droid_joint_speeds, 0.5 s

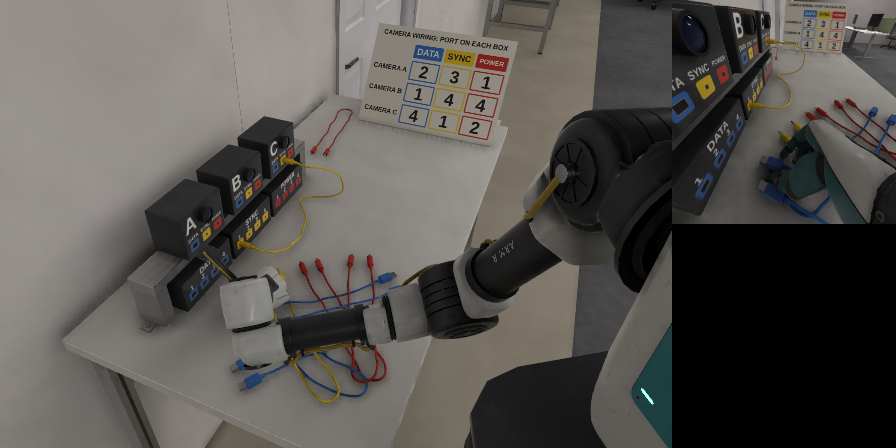R joints 4 26 75 -22 -86 148, 373 -574 15, 38 -39 -84, -72 -69 0, 11, tips 15 28 124, 15 66 125, 7 43 74, -10 41 66, -21 39 60. Torso joints 452. Base. Camera 336 115 722, -15 -77 -62, -98 19 1

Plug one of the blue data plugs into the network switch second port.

[0.01, 0.00, -0.02, 0.00, 0.01, 0.00, 0.95, -0.001, 0.009, 0.000, 0.000, -0.009, 0.000, 0.000, 0.000, 0.000, 0.000, 0.000, 0.000, 0.000, 0.000, 0.000, 0.000, 0.000, 0.000, 0.000]
